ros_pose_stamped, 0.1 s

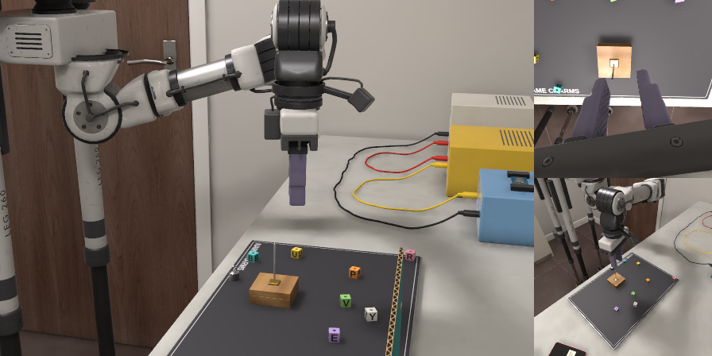R 689 -235 183, 0 0 -100, 30 -95 0, 28. Camera 926 -1118 482, -29 91 -29, 95 30 0
pose: {position: {x: 0.6891, y: -0.2351, z: 0.1830}, orientation: {x: -0.989, y: -0.150, z: 0.002, w: 0.002}}
gripper: {position: 0.0282}

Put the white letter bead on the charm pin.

pose: {position: {x: 0.7376, y: -0.2395, z: 0.1419}, orientation: {x: -0.983, y: -0.185, z: -0.003, w: -0.002}}
